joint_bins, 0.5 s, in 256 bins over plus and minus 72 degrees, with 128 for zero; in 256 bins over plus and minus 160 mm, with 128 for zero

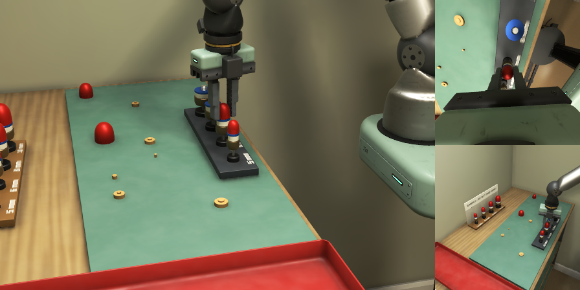R joints 60 26 67 123 -31 51 -79, 440 -23 956, 0 1 -100, -97 -26 0, 25. Torso joints 497. Camera 738 1160 1435, -22 -89 -41, -97 24 -1

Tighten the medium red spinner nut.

108 116 101 128 146 121 218 0 128
